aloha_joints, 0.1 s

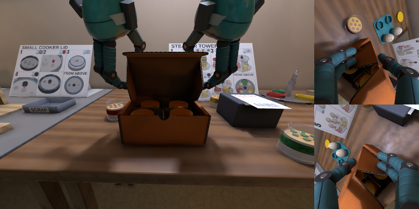R joints 100 56 -72 125 65 -88 -119, 478 -90 150, 55 1 -83, -71 -52 -48, 43, tips 0 -30 145, 12 29 146, -12 30 147. L joints 114 55 -88 125 -111 79 69, 472 77 150, 56 0 -83, 72 -50 48, 44, tips 0 32 146, 12 -29 146, -12 -29 146. Torso joints 468. Base. Head 2 21. Camera 200 3 178, 93 3 -36, 3 -100 0
[1.994, 0.960, -1.532, 2.178, -1.934, 1.372, 1.201, 0.35, 0.000, 0.032, 0.146, 0.012, -0.029, 0.146, -0.012, -0.029, 0.146, 1.745, 0.971, -1.256, 2.177, 1.137, -1.539, -2.082, 0.34, 0.000, -0.030, 0.145, 0.012, 0.029, 0.146, -0.012, 0.030, 0.147, 0.468, 0.000, 0.000, 0.000, 0.027, 0.366]

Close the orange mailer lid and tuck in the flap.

[1.963, 0.936, -1.588, 2.325, -2.186, 1.451, 1.401, 0.33, 0.000, 0.029, 0.146, 0.012, -0.028, 0.146, -0.012, -0.028, 0.146, 1.711, 0.966, -1.315, 2.314, 0.919, -1.581, -1.942, 0.34, 0.000, -0.031, 0.145, 0.012, 0.029, 0.146, -0.012, 0.029, 0.147, 0.468, 0.000, 0.000, 0.000, 0.028, 0.366]
